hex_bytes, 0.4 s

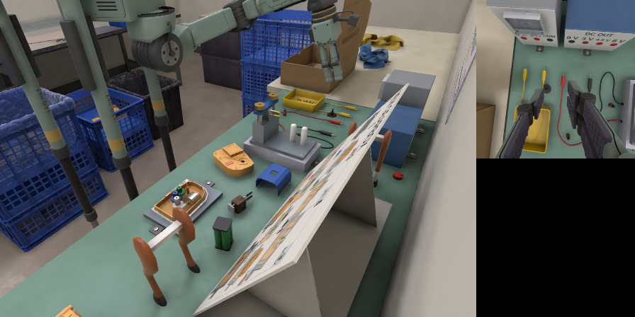R 272 302 838, 31 95 -11, -48 6 -87, 36. Base. Camera 461, -2 58 81, 100 3 0

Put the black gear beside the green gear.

70368ABAB82782E5F1B2D800800800
